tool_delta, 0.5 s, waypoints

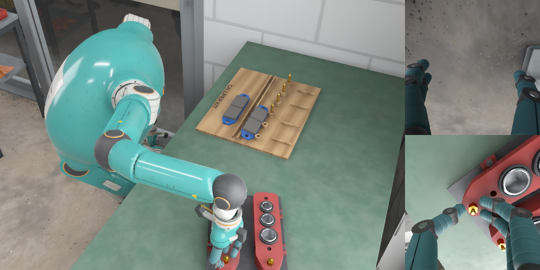R 50 891 546, 0 100 0, 58 0 82, 22, tips 0 -20 145, 12 19 146, -12 19 147. L -261 1595 1587, 0 100 0, 10 0 -100, 126, tips 0 75 145, 12 -74 147, -12 -74 147. Base. Camera 1812, 0 68 73, 100 0 0

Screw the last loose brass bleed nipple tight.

R503498500500500452501t500500500i500501500m500500500 L500499500500500500500 B500500500
